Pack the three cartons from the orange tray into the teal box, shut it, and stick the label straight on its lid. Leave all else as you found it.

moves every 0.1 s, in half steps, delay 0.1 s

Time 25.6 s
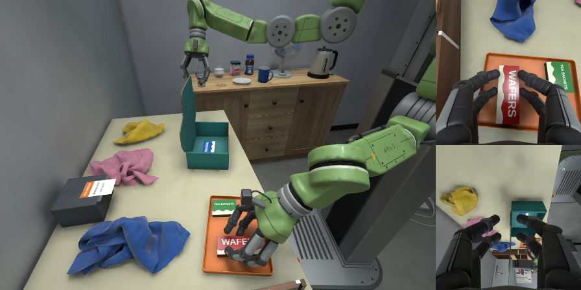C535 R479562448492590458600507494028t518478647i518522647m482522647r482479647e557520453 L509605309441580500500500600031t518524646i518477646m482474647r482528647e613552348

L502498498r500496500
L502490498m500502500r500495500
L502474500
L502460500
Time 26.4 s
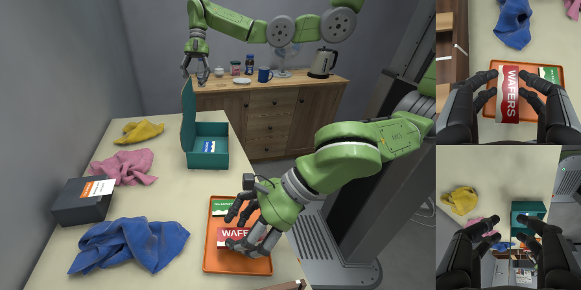C535 R479562448492590458600507494028t518478647i518522647m482522647r482479647e557520453 L509595309441580500500500600034t518525646i518475646m482472647r482526647e613551348

hold
Lm500506498r500495498
hold
L500498502m500506498
L494494517m500506498r500494498
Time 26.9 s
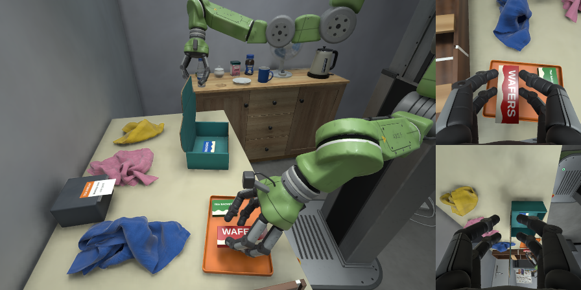C535 R479562448492591458600506494028t518478647i518522647m482522647r482479647e557520453 L509595309441581500500500600034t518525646i518475646m482473647r482527647e613552348

L486490535500502500500
L475484562m500507499
L467478583
L461476596500502500500r500493499
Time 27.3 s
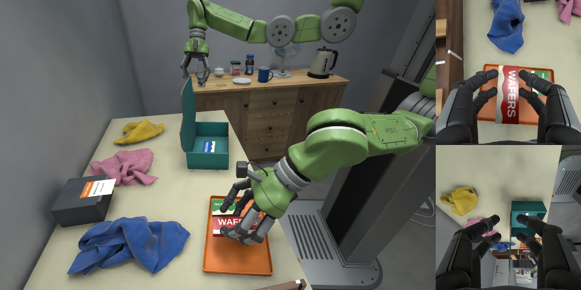C535 R479562448492591458600507494028t518478647i518522647m482522647r482479647e557520453 L505593319441581500501500600034t518525646i518475646m482473646r482527646e614551345

L462476602
L466478607502504500500
L472480610m500508498
L480484608
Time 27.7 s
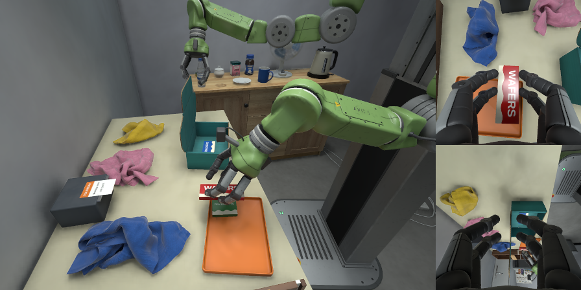C535 R479562448492591458600506494028t518478647i518522647m482522647r482479647e557520453 L498588337441581500502501600034t518525646i518475646m482473647r482527647e611551341

L483486611502502502500
L485488611502504500500r500492498
L489490612502504500500
L489490614m500509498
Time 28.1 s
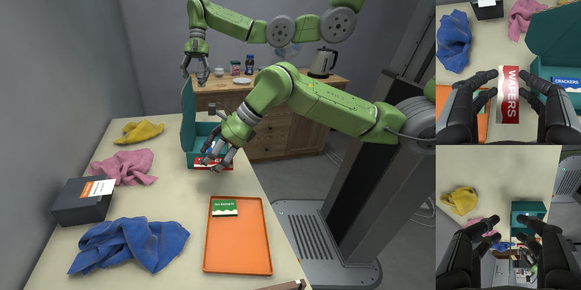C535 R479562448492591458600507494028t518478647i518522647m482522647r482479647e557520453 L494586361441581501503501600034t518525646i518475646m482474647r482527647e603551339

L489492612502502500500
L490494610502504500500r500491498
L490502608
L494526592
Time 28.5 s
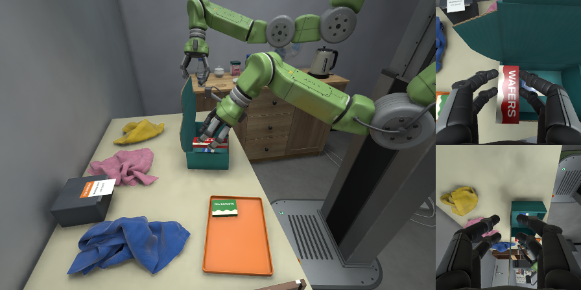C535 R479562448492591458600507494028t518478647i518522647m482522647r482479647e557520453 L491585387440580503505500600034t518525646i518475646m482474647r482527647e591550346

L498554570
L503570547m500509498
L505570531
L504554515r500490498
